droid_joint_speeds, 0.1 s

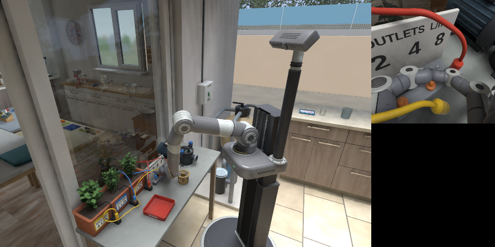R joints 0 67 -16 112 91 -52 98, 498 -355 52, 8 -86 -50, -98 -16 11, 0, tips 0 -12 156, 30 120 161, 0 4 158, -30 121 160. Torso joints 868. Base. Camera 695 963 1018, -25 -88 -41, -96 28 -1

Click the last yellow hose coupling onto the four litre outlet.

[0.00, 0.00, 0.00, 0.00, 0.00, 0.00, 0.00, 1.00, 0.000, -0.029, 0.027, 0.000, -0.031, 0.028, 0.000, 0.033, 0.048, 0.000, -0.024, 0.025, 0.000, 0.000, 0.000, 0.00]
